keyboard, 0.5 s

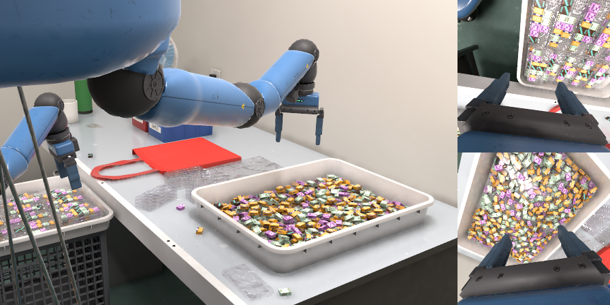R 192 413 1356, 0 100 0, -98 0 20, 94. L -449 566 1424, 14 98 10, -55 -1 83, 94. Camera 1410, 0 32 95, 100 -2 0

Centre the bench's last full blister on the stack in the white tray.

L> a2 r20 s12
